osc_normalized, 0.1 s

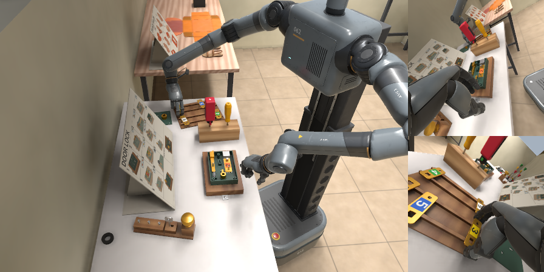R 447 -476 22, 1 -1 -100, 25 97 -1, 71, tips 17 4 123, 28 91 125, 6 91 124, -13 40 62. L 426 165 144, 1 0 -100, -19 98 0, 34, tips 17 -22 124, 26 -72 124, 6 -72 125, -13 -40 66. Base. Camera 905 698 1005, -33 -65 -69, -89 47 -1

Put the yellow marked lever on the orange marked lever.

[0.000, 0.000, 0.028, 0.000, 0.000, 0.000, -0.17, 0.000, 0.000, 0.000, 0.000, 0.000, 0.000, 0.000, 0.000, 0.000, 0.000, 0.000, 0.000, 0.000, 0.000, 0.000, 0.000, 0.000, 0.000, 0.30, 0.000, 0.000, 0.000, 0.000, 0.000, 0.000, 0.000, 0.000, 0.000, 0.000, 0.000, 0.000, 0.000, 0.000, 0.000]
